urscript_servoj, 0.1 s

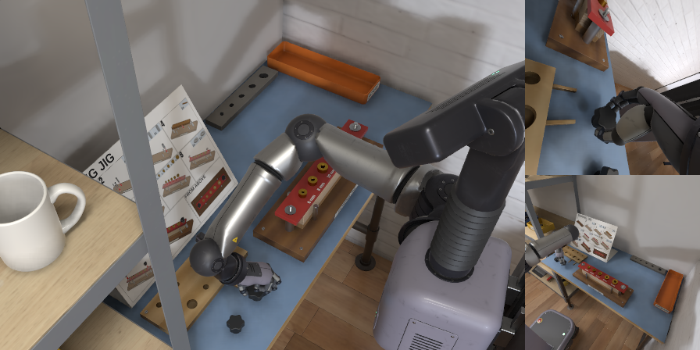R joints 95 19 60 94 113 93 30, 380 -60 41, 0 0 -100, -78 -62 0, 37, tips 12 15 104, 20 64 105, 5 64 105, -8 35 47. Torso joints 814. Base. Camera 124 531 1113, 26 -62 -74, -92 -39 0
servoj([1.6577, 0.3282, 1.0455, 1.6324, 1.9748, 1.6264, 0.5174])
rq_move(139)
set_thumb([0.012, 0.015, 0.104])
set_index([0.020, 0.064, 0.105])
set_middle([0.005, 0.064, 0.105])
set_ring([-0.008, 0.035, 0.047])
set_torso([0.814])
set_base([0.000, 0.000, 0.0000])

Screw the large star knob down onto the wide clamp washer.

servoj([1.7690, 0.4329, 1.0531, 1.7674, 1.9592, 1.7002, 0.4306])
rq_move(185)
set_thumb([0.013, 0.027, 0.102])
set_index([0.019, 0.058, 0.104])
set_middle([0.005, 0.059, 0.104])
set_ring([-0.008, 0.036, 0.046])
set_torso([0.808])
